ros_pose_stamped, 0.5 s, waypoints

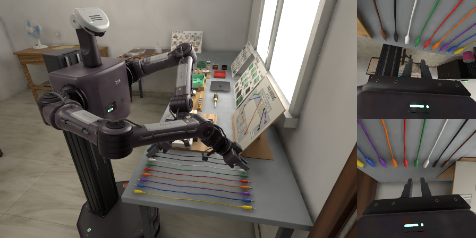R 713 38 68, 65 29 -71, -41 91 0, 21. L 321 -48 76, -65 -29 -70, 41 -91 0, 21. Base. Camera 725 -643 657, -35 79 -50, 92 40 -1
right_pose: {position: {x: 0.7130, y: 0.0382, z: 0.0683}, orientation: {x: -0.192, y: 0.904, z: 0.081, w: 0.374}}
right_gripper: {position: 0.0209}
left_pose: {position: {x: 0.3210, y: -0.0477, z: 0.0762}, orientation: {x: 0.902, y: 0.195, z: -0.375, w: 0.082}}
left_gripper: {position: 0.0207}
base: {forward: 0.0000, left: 0.0000, turn_left: 0.000}

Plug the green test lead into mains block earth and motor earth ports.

right_pose: {position: {x: 0.7136, y: 0.0415, z: 0.0293}, orientation: {x: -0.194, y: 0.904, z: 0.077, w: 0.373}}
left_pose: {position: {x: 0.3217, y: -0.0467, z: 0.0332}, orientation: {x: 0.905, y: 0.191, z: -0.372, w: 0.082}}
base: {forward: 0.0000, left: 0.0002, turn_left: 0.000}
